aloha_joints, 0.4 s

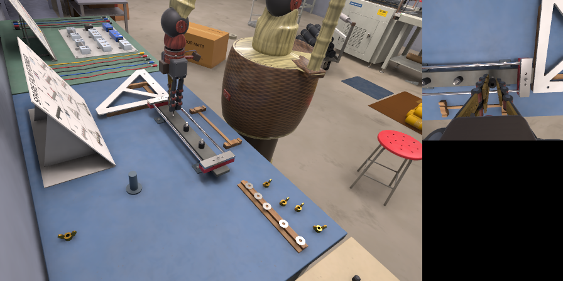R joints -11 10 44 104 0 21 0, 460 83 93, 0 0 -100, 19 -98 0, 17. Torso joints 318. Base. Camera 702 879 605, -36 -69 -63, -92 38 11
[-0.188, 0.182, 0.775, 1.820, 0.003, 0.364, -0.006, 0.13, 0.318, 0.000, 0.000, 0.000]

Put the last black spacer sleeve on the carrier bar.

[-0.189, 0.203, 0.786, 1.807, 0.003, 0.341, -0.005, 0.07, 0.318, 0.000, 0.000, 0.000]
